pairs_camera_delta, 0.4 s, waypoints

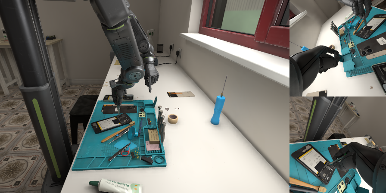R -111 27 686, -4 90 44, -59 -38 71, 1, tips 11 32 104, 20 47 105, 5 45 105, -8 34 52, -18 34 47. L 19 -51 850, -8 89 44, -38 -43 82, 0, tips 28 -65 79, 24 -89 104, 5 -33 54, -8 -32 49, -18 -31 46. Base. Camera 1180, 2 -89 -45

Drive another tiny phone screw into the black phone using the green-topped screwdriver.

R: position x=+0 y=+1 z=+0 rotation rx=-0.6 ry=+24.5 rz=+12.7 grip=-1 thumb thumb_x=+1 thumb_y=+4 thumb_z=-1 index index_x=-1 index_y=-3 index_z=-1 middle middle_x=+0 middle_y=-1 middle_z=+0 ring ring_x=+0 ring_y=+0 ring_z=+0 little little_x=+0 little_y=+0 little_z=+0 | L: position x=+0 y=+0 z=+0 thumb thumb_x=+0 thumb_y=+0 thumb_z=+0 index index_x=+0 index_y=-3 index_z=-2 middle middle_x=+0 middle_y=+0 middle_z=+0 ring ring_x=+0 ring_y=+0 ring_z=+0 little little_x=+0 little_y=+0 little_z=+0 | base forward=+0 left=+0 turn_left=+0.0
